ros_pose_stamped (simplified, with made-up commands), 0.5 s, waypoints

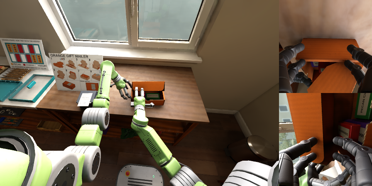R 577 51 134, 98 9 -19, -19 -2 -98, 30, tips 18 -23 146, 18 23 146, -18 23 146, -18 -27 146. L 611 136 81, 4 -43 -90, 100 9 0, 84, tips 18 50 146, 18 -50 147, -18 -51 146, -18 49 146. Base. Head 5 51. Camera 103 8 710, 63 6 -78, 9 -100 0
right_pose: {position: {x: 0.5771, y: 0.0514, z: 0.1342}, orientation: {x: -0.571, y: 0.520, z: -0.426, w: 0.471}}
right_gripper: {position: 0.0298}
right_thumb: {thumb_x: 0.0184, thumb_y: -0.0229, thumb_z: 0.1460}
right_index: {index_x: 0.0184, index_y: 0.0229, index_z: 0.1463}
right_middle: {middle_x: -0.0184, middle_y: 0.0228, middle_z: 0.1463}
right_ring: {ring_x: -0.0184, ring_y: -0.0275, ring_z: 0.1465}
left_pose: {position: {x: 0.6115, y: 0.1363, z: 0.0812}, orientation: {x: 0.658, y: 0.721, z: -0.148, w: 0.163}}
left_gripper: {position: 0.0838}
left_thumb: {thumb_x: 0.0182, thumb_y: 0.0501, thumb_z: 0.1463}
left_index: {index_x: 0.0184, index_y: -0.0497, index_z: 0.1469}
left_middle: {middle_x: -0.0184, middle_y: -0.0511, middle_z: 0.1464}
left_ring: {ring_x: -0.0184, ring_y: 0.0494, ring_z: 0.1461}
base: {forward: 0.0000, left: 0.0000, turn_left: 0.000}
head: {pan: 0.090, tilt: 0.890}

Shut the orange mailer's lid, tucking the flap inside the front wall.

right_pose: {position: {x: 0.5689, y: 0.0502, z: 0.1278}, orientation: {x: -0.643, y: 0.590, z: -0.328, w: 0.361}}
right_gripper: {position: 0.0477}
right_thumb: {thumb_x: 0.0184, thumb_y: -0.0337, thumb_z: 0.1464}
right_index: {index_x: 0.0184, index_y: 0.0313, index_z: 0.1467}
right_middle: {middle_x: -0.0184, middle_y: 0.0313, middle_z: 0.1466}
right_ring: {ring_x: -0.0184, ring_y: -0.0345, ring_z: 0.1461}
left_pose: {position: {x: 0.6095, y: 0.1350, z: 0.0671}, orientation: {x: 0.658, y: 0.724, z: -0.143, w: 0.154}}
left_gripper: {position: 0.0841}
left_thumb: {thumb_x: 0.0182, thumb_y: 0.0504, thumb_z: 0.1463}
left_index: {index_x: 0.0184, index_y: -0.0500, index_z: 0.1469}
left_middle: {middle_x: -0.0184, middle_y: -0.0461, middle_z: 0.1473}
left_ring: {ring_x: -0.0184, ring_y: 0.0491, ring_z: 0.1471}
base: {forward: 0.0001, left: -0.0001, turn_left: 0.000}
head: {pan: 0.088, tilt: 0.889}
